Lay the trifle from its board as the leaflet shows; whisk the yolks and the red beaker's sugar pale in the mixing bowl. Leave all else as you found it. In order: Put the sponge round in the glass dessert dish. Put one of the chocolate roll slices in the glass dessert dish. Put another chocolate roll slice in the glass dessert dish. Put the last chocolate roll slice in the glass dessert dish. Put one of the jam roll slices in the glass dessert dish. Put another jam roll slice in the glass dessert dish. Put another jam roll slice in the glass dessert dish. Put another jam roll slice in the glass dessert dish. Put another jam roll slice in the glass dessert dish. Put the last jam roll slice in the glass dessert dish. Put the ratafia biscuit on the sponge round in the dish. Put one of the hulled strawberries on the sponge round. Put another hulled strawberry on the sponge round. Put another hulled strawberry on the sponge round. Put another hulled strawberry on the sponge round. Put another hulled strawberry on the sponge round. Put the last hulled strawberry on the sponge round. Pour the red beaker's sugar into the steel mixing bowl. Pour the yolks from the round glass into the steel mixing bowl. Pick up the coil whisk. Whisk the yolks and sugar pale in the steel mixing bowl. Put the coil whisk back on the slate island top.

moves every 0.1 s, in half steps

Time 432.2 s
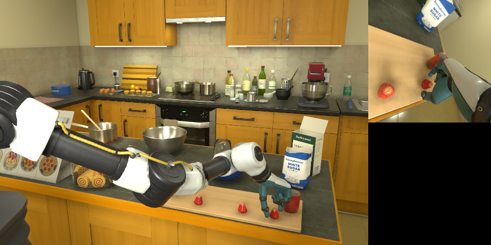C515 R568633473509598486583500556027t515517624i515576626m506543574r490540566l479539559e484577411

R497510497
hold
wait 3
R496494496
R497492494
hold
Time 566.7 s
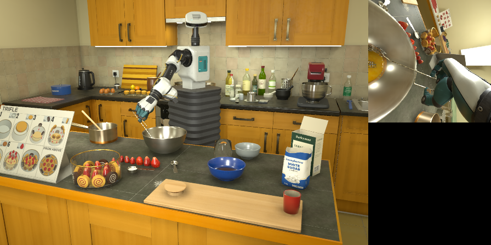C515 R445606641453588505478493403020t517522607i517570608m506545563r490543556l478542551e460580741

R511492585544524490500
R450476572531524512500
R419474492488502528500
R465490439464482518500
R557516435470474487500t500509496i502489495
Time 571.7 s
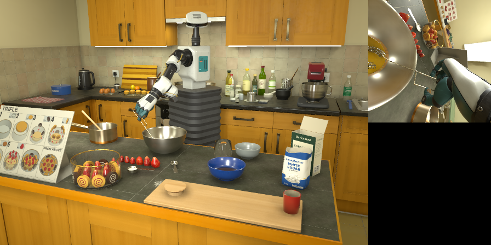C515 R441604646451586515472500404020t517522607i517570609m506545562r490543556l478542551e460579740

R504496561528516495500
R474488514501504510500t500504498i501493497
R448486450469488525500t500505498i501492497m500500501
R506502429463476505500t500504498i501493497
R580520453480476477500t500505498i501492497
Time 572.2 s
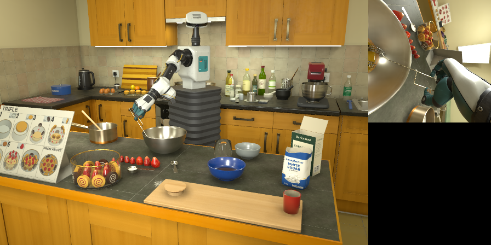C515 R440604642448585507476493403020t517522607i517570609m506545563r490543556l478542551e459580741

R569512522513498476500t500506497i501491496
R505492588544524490500t500508497i502489496
R447478563527522513500t500509497i502488495
R420474484484502530500t500510496
R474494436465482515500t500509496
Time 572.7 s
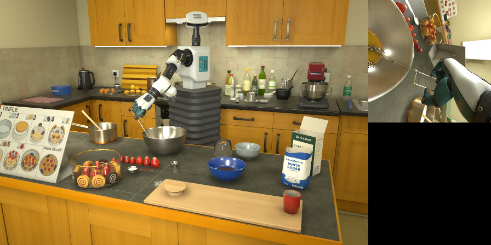C515 R436602647445582515470497405020t517522607i517569608m506545563r490543556l478542551e459579740

R566516438470474484500i502489495
R582516501503490475500t501510496i502488495
R525496574537518486500
R460480582537526506500
R424476508497508525500t500510496
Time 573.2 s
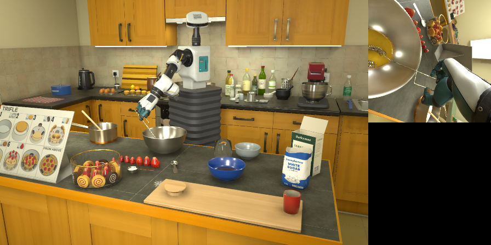C515 R441603652452585524467508406020t517522607i517569608m506545563r490543556l478542551e460579740

R451488444469488522500
R540510432466476494500t500509496i502489495
R585518478492484474500t500510496i502488495
R543502553527510482500t500508496i502489495
R477484590544526499500t500509496
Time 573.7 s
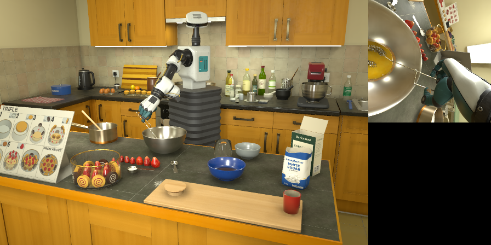C515 R446605648455587518471505404020t517522607i517569608m506545563r490543556l478542551e461580740

R433474535511514520500t500510496i502488495
R434480458473492527500
R510504431465478504500t500508497i502490496
R582520458482480479500t500509496i502489495
R563510530517502478500t500510496i502488494
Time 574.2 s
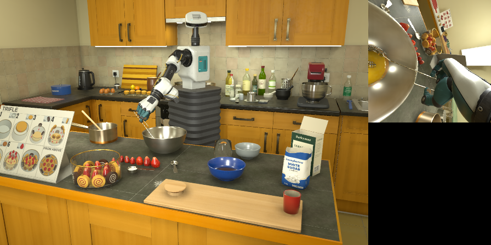C515 R446606642453588506477495403020t517522607i517570608m506545563r490543556l478542551e461581741

R496488590545526495500
R440476556523520514500i502488495
R421476477480498528500
R482496436465480512500t500509496i502489495
R571518444475476483500
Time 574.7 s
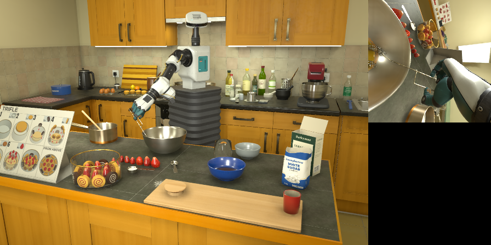C515 R439604643447585507475493403020t517522607i517569608m506545563r490543556l478542551e458579741

R579514506507494476500t500510496i502488495
R516494579540522489500
R454478576534524509500
R421474499493504527500
R457488442466486520500
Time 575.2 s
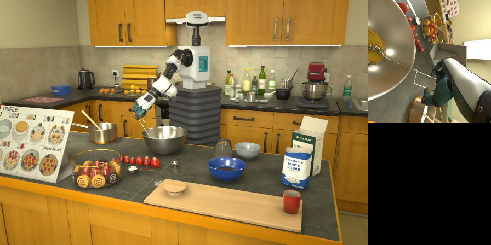C515 R436602648446583516470499405020t517522607i517569608m506545563r490543556l478542551e459579741

R549514435468476490500t500509496i502489495
R584518485497486475500t500510496i502488495
R536500560533512485500
R472482589541526502500
R430476526504512521500
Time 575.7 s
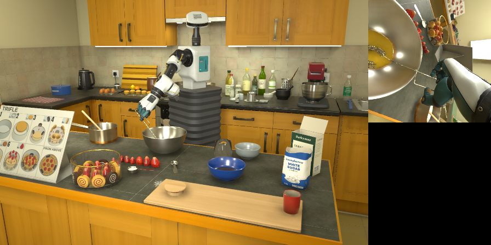C515 R442604652453585524468509406020t517522607i517569608m506545563r490543556l478542551e460579740

R438482454470492527500
R520506432466478500500t500508496i502489495
R584520463487480476500t500510496i502488495
R558508536521504479500
R492486592545526495500
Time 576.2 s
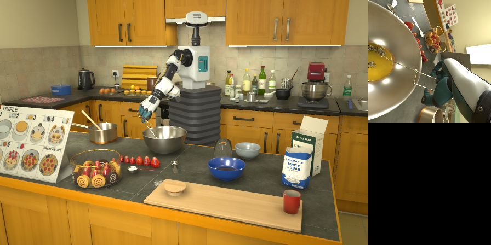C515 R446605647455588516473504404020t517522607i517569608m506545563r490543556l478542551e462580740

R439474552518518516500
R424478471476496529500
R489500432463480511500t500508497i502489496
R577520447478476480500t500509497i502488495
R575512513510496476500t500510496
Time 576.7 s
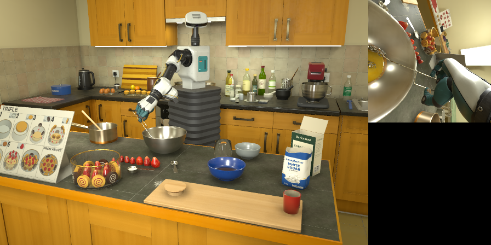C515 R445605641453588505478494403020t517522607i517569609m506545563r490543556l478542551e461580741

R511492585543522489500
R448476570532524510500
R419474492488504528500
R467492437464484518500
R559516437469474488500t501508496i502489495
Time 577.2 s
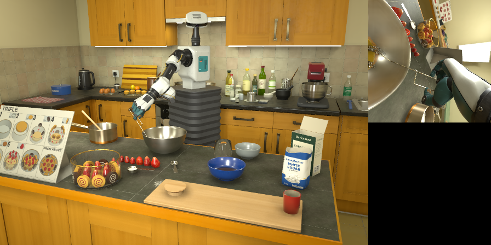C515 R438603643447584508474493404020t516522607i517569609m506545563r490543556l478542551e459579741

R582516492500488475500t501510496i502488494
R531498568535516485500t501508497i502490496
R465480585540526503500t500510496i502488495
R426476516501510524500
R445484450469490525500
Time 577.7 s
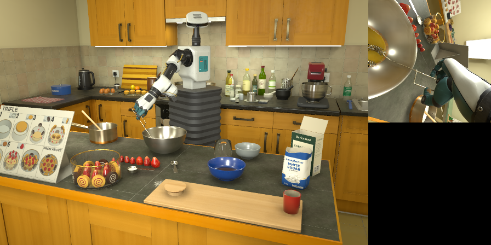C515 R437602649447583518469501405020t517522607i517569608m506545563r490543556l478542551e459579740

R529508432466476497500t500509496i502489495
R584520471487482476500t500510496i502488495
R551504546524508482500
R485486593545526498500
R435474542514516517500
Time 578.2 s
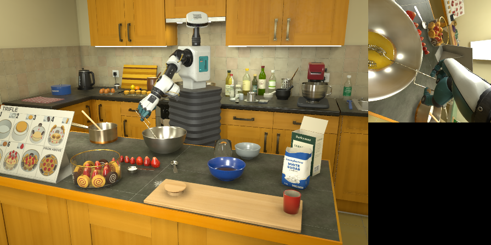C515 R443604652454585525468510406020t517522607i517569608m506545563r490543556l478542551e461580740

R428478464474494528500
R499500431465480507500t500508497i502490496
R578520451479478479500t500509496i502489495
R569512522513500476500t500510496i502488495
R506490589545524492500
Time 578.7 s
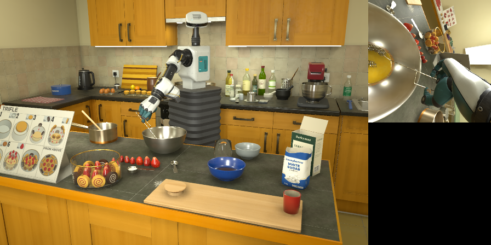C515 R446605646455588514473502404020t517522607i517569608m506545563r490543556l478542551e462581741

R446476565528522512500
R421476482483500528500
R474494436463482517500t500509496
R566516438472474486500i502489495
R581516499503492475500t500510496i502488495
